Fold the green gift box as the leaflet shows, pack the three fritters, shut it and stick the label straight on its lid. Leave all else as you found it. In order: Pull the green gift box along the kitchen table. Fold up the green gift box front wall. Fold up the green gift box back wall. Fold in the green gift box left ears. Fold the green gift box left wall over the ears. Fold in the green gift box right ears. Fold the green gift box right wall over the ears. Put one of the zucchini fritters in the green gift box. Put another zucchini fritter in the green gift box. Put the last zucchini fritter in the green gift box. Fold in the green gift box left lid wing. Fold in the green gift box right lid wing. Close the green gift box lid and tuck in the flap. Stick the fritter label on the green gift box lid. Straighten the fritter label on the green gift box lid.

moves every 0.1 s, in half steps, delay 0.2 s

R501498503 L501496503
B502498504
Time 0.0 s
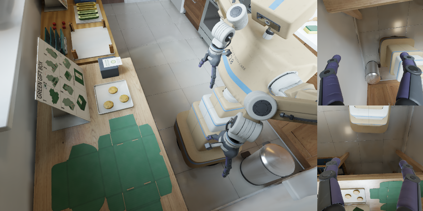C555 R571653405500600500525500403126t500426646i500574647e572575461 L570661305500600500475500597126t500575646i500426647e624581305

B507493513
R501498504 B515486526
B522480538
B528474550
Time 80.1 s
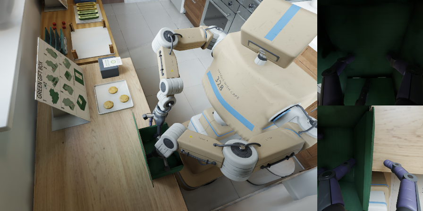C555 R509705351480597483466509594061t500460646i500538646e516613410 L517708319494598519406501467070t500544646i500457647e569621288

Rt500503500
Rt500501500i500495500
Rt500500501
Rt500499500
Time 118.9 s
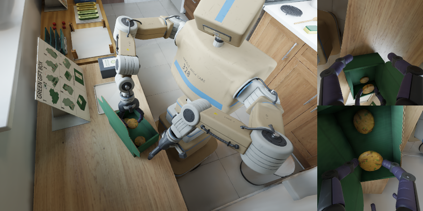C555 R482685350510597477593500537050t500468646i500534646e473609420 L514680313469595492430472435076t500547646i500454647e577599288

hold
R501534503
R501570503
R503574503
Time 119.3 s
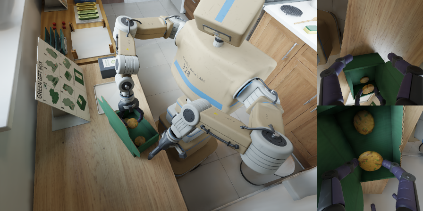C555 R482686350510597477593500537050t500468646i500534646e473609420 L514680313469595492430472435076t500547646i500454647e577599288

R503566503
R501554503499500502500e501530490
R501544503
R501524503
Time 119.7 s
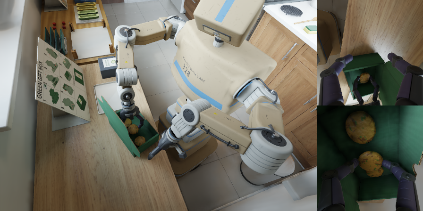C555 R483703350510597477593499537050t500468646i500534646e472619418 L514680313469595492430472435076t500547646i500454647e577599288

hold
R501500504
hold
Rt500507499i500490499 L499498502
Rt500502500i500497500 L488498492504502495500
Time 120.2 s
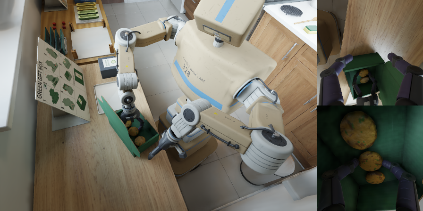C555 R483708350509597477593500537050t500468646i500534646e472622418 L514680313469595492430472435076t500547646i500454647e577599288

Rt500499500i500501500 L475498481508502490500
Rt500497500i500503500 L467498478510504489500
Rt500495500i500505500 L467498478510504489500
Rt500486500i500514500 L470498483510502489500
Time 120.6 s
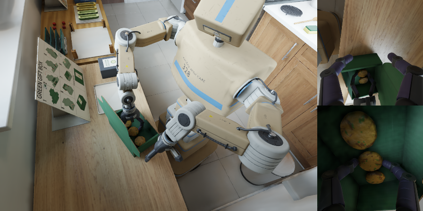C555 R483708350509597477593500537052t500466646i500535646e472622418 L511680310474597497427478435076t500547646i500454647e575599289

Rt500485500i500515500 L472500489508502490500
Rt500487499i500515500 L473502499504502495500
Rt500497500i500512500 L475504513501500498500
R503506503t500502500 L478504522500500500500
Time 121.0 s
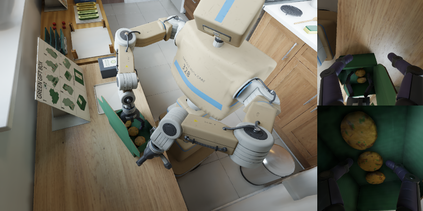C555 R482708350509597477593500537076t500452646i500544646e472622418 L504681306482598504425489435076t500547646i500454647e569601292

R503510503t500504501 L482504528500500500500
R503510503i500504501 L499502535
Rt500504500i500496501 L518500542
Rt500510500i500485501 L530500544
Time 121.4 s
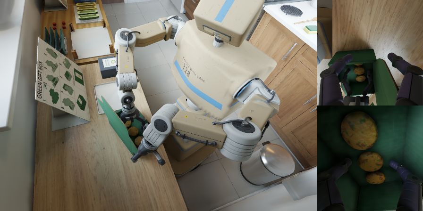C555 R482708350509597477593500537084t500451646i500551646e472622418 L499682311483598505424490435076t500547646i500454647e563602296

Rt500517499i500475499 L534502543
Rt500521498i500469497 L526500547504500508500
L515496549508500515500
Rt500510499i500485498 L503490547511498523500t500496500e527508475
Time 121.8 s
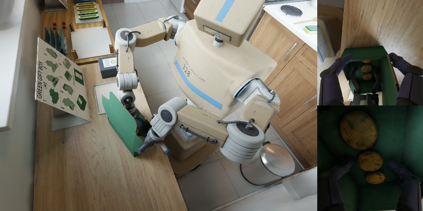C555 R483708350509597477593500537067t500459645i500542646e472622418 L505683320482598505425489435078t500549646i500454647e565602295

Rt500510500i500491500 L490484543516496529500
R503510505t500508500i500495501 L482482536518496534500t500495500
Rt500506500i500497501 L475482530518496534500
Rt500505500i500499501 L465482524515496530500
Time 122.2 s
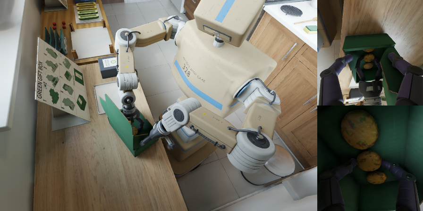C555 R482708350508597476593501537052t500464645i500532645e472622418 L504681330464592513429482432077t500548646i500454647e570604290

Rt500504500i500500501 L457486521512496527500
Rt500503500 L453492516507494523500
Rt500502500i500501501 L451496509502494518500
Ri500502501 L453502503499496508500t500502500
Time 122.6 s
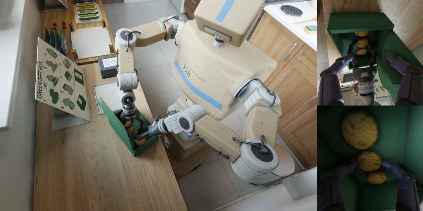C555 R482708350509597476593501537052t500464645i500532645e472622418 L496678335444581521437475427073t500544646i500454647e575611285

L459504497499498504500t500503501
L474502495t500504501
Rt500501501
Ri500502502 Lt500505500
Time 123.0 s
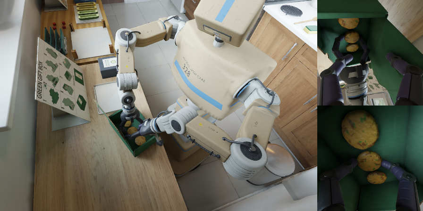C555 R482708350509597476593501537052t500464645i500532645e472622418 L486679335439577519440472425073t500543646i500454647e570614287

Ri500503502
L505496504t500505499
L523490520
L538484536501498496500t500505500
L539482534504494487500t500503500e491468514
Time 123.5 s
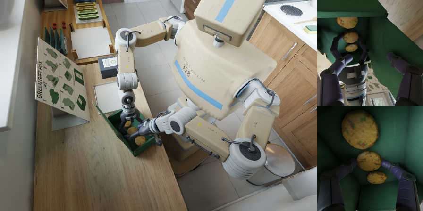C555 R482708350508597476593501537052t500464646i500532645e472622418 L486679335439577519440472425075t500546646i500454647e570614287

R504508506501498498500 L528484524507490479500
R502488507499484497500 L518486516509488473500
R499464508499470497500 L513486513512486470500t500499500
R496442507497466497500t500502500 L513484513513484468500
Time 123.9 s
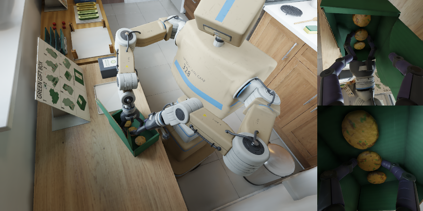C555 R482708350509597476593501537052t500464646i500532645e472622418 L493676341444581519442479421079t500549646i500454647e569609289

R494434513495466496500t500495500i500504500 L513484511510486472500t500498500
R486430523492474493500t500488500i500511500 L508490507506492483500
R478424535489484490500 L503498505503494492500t500498500
R469426549487494489500 L490516511498486493500
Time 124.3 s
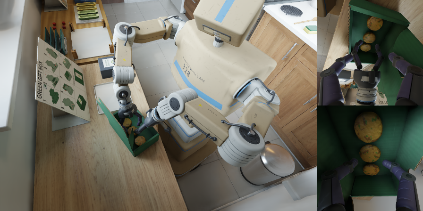C555 R481698351516596477582500558055t500464646i500536647e471615421 L496674343461590521449497414078t500548646i500454647e565604294

R459432558487498489500 L481532519496474492500
R448452567489498490500 L476540521496466492500
R440470573491500490500 L474542521495466490500
R435484575492500491500 L475544517497468491500
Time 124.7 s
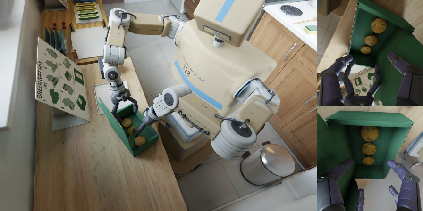C555 R475682361524592469577501563076t500453646i500546647e464609437 L494677345464592517459501409076t500546646i500454647e560605299

R431490578494500492500 L476552515498472493500
R431492578494500494500e495494558 L476568509497484497500
R433494568494500494500e497498539 L475580504498494499500
R437504512e502502469 L483576501
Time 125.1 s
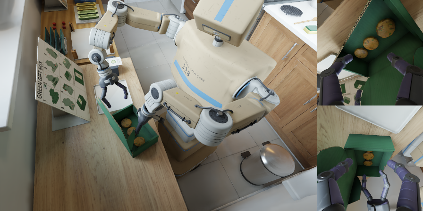C555 R460678377530588463577500564076t500453646i500546647e459609455 L488688348469595506483501402076t500546646i500454647e549610310

R443514457 L492570499
R481516432 L499550497
R514516439 L503532499
R520510465 L504514501
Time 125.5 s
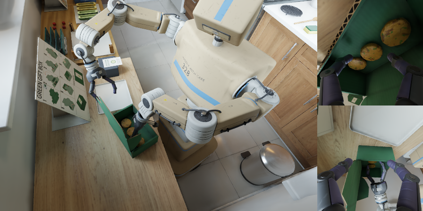C555 R445679381534585460577499564076t500453646i500546647e460609452 L484705349470595504485500401076t500546646i500454647e545621314

hold
hold
Li500499502
hold
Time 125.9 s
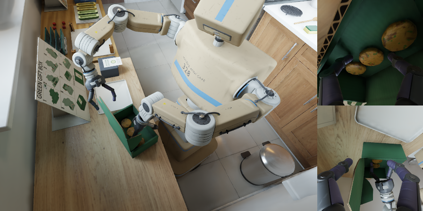C555 R447682373533586461577500564076t500453646i500546647e461611444 L483708349468595505485500401076t500547646i500454645e545623314

hold
R503496499
R503496497 L504514499498498499500t500500501
Li500499502
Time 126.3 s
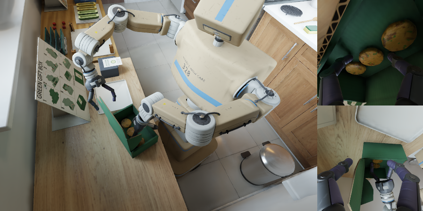C555 R447682373533586461577500564076t500453646i500546647e461611444 L483708349468595505485501401076t500547646i500454646e545623314

hold
hold
R524500510500504500500 L504514499
R542500518500508500500 Li500499502
R549498525
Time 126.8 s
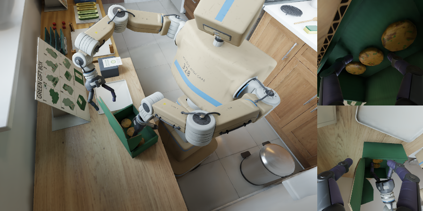C555 R447682373533586461577500564076t500453646i500546647e461611444 L483708349468595505485500401076t500547646i500454646e545623314

R547498522
R551498513497502501500t500502500
R552496501495502503500
R552490490490504505500t500504500
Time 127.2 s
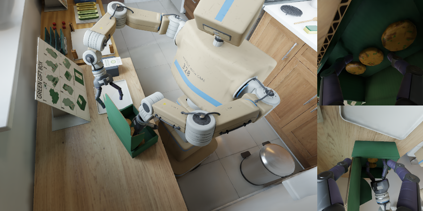C555 R456682377531586459580500560079t500451646i500546647e459612456 L483708349468595505485501401075t500547646i500454647e545623313

R547486478486508510500t500505500
R538484468484512511500t500505500
R529482459482512511500 Li500498502
R520482454484510511500t500503500 Li500498501
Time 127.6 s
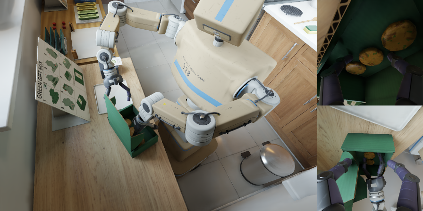C555 R466681375524584452582508556078t500452646i500546647e458615463 L483708349468595505485501401075t500547646i500454647e545623313

R514488452485510512500
R506494449486510510500
R498500451490508509500t500499500
R490504454494506506500t500497500
